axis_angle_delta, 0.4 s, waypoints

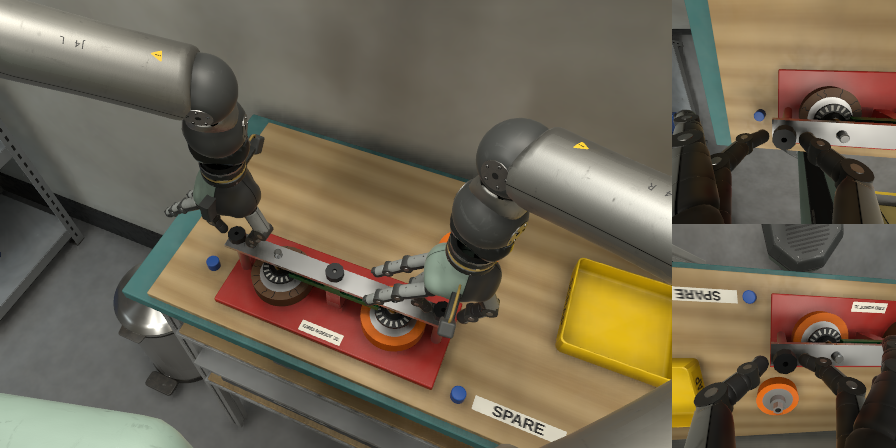R 453 -296 127, 2 8 -100, 13 99 8, 34, tips 0 -27 145, 23 102 129, 0 25 147, -23 102 129. L 541 24 126, 2 8 -100, -31 -95 -8, 34, tips 0 27 145, 23 -96 135, 0 -25 146, -23 -103 129. Base. Camera 80 -229 838, 57 12 -82, 16 -99 -4

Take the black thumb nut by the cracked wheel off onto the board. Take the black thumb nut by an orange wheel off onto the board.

right gripper: 1.0; thumb: 0.0 0.8 0.0; index: 0.0 0.0 0.1; middle: 0.0 -0.5 0.0; ring: 0.0 -0.1 0.0
left position: 0.0 0.0 0.0; rotation: -0.31 0.33 0.89 0.1; gripper: 1.1; thumb: 0.0 -0.6 0.0; index: 0.0 -0.6 -0.5; middle: 0.0 0.8 -0.1; ring: 0.0 0.1 0.1
base: 0.0 0.0 0.0
